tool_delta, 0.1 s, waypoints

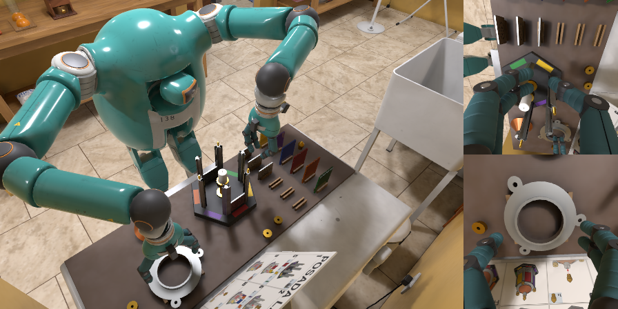R -142 690 287, 0 100 1, 76 -1 64, 104, tips 0 -61 145, 12 60 147, -12 60 147. L 76 593 559, -5 100 6, 63 8 -77, 19, tips 0 19 145, 12 -17 147, -12 -17 147. Base. Camera 777, 0 74 67, 100 0 0

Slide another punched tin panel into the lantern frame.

R500499500500500500501t500500501i500500500m500500501 L539493543504501500499t500500500i500500500m500500500 B500500500
